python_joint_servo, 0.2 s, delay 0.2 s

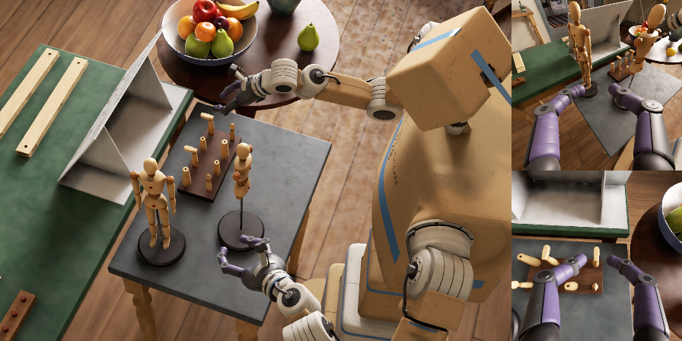R joints 10 14 -3 104 -5 -69 114, 520 -353 919, 69 -14 -71, -20 -98 0, 28, tips 0 -23 146, 0 22 146. L joints 19 57 -32 135 -32 -24 159, 403 149 1059, 62 -67 -40, -73 -68 0, 33, tips 0 25 146, 0 -25 146. Torso joints 574. Base. Camera 292 918 2464, 6 -57 -82, -99 -14 3
right.servo_j([0.176, 0.250, -0.060, 1.807, -0.086, -1.203, 1.986])
right.gripper.move(0.028)
right.move_thumb(0.000, -0.023, 0.146)
right.move_index(0.000, 0.022, 0.146)
left.servo_j([0.334, 0.999, -0.556, 2.348, -0.552, -0.425, 2.769])
left.gripper.move(0.033)
left.move_thumb(0.000, 0.025, 0.146)
left.move_index(0.000, -0.025, 0.146)
torso.move(0.574)
base.move(0.000, 0.000, 0.000)

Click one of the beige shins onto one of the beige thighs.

right.servo_j([0.178, 0.202, -0.033, 1.829, -0.013, -1.223, 1.870])
right.gripper.move(0.029)
right.move_index(0.000, 0.023, 0.147)
left.servo_j([0.340, 0.997, -0.531, 2.363, -0.580, -0.429, 2.793])
left.move_index(0.000, -0.025, 0.147)
torso.move(0.532)
